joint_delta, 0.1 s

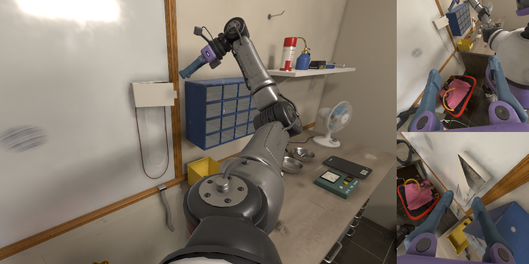R joints 83 114 -33 69 -71 95 -28, 214 -757 1348, 81 -3 -59, -7 -100 -4, 40. L joints 76 28 -19 109 -56 86 -9, 336 88 1374, -22 -92 -34, -97 23 1, 100. Torso joints 269. Camera 56 -92 1396, 16 -91 -38, -99 -17 0

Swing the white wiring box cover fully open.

R516497478496492475478500
